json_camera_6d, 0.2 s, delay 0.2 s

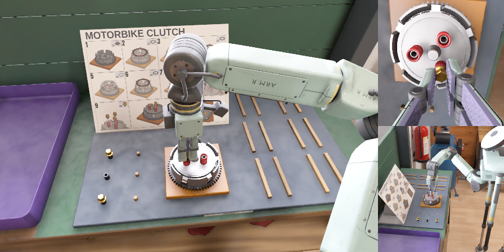R -5 60 597, 0 69 72, 16 71 -68, 13. Camera 590, 0 -69 -72
{"arm": {"position": [-0.005, 0.060, 0.597], "rotation": [0.987, -0.115, 0.114, 0.162, 0.711, -0.684], "gripper": 0.013}}

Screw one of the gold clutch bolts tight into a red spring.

{"arm": {"position": [-0.005, 0.060, 0.597], "rotation": [0.977, -0.156, 0.149, 0.215, 0.704, -0.677], "gripper": 0.023}}
